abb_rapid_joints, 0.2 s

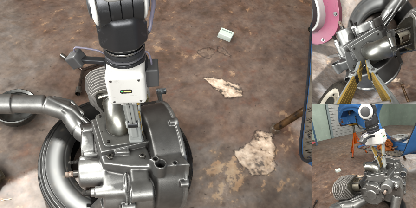R joints 35 102 69 -47 16 102, 362 -306 337, -14 -14 -98, 99 -4 -14, 13. Camera 24 -275 871, 60 -11 -79, -4 -99 10
MoveAbsJ [35.0,102.3,68.9,-46.6,15.8,102.3], vmax, fine, tool0;
g_MoveTo 12.7;

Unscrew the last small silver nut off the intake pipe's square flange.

MoveAbsJ [36.4,102.2,68.5,-39.0,15.5,73.6], vmax, fine, tool0;
g_MoveTo 7.1;
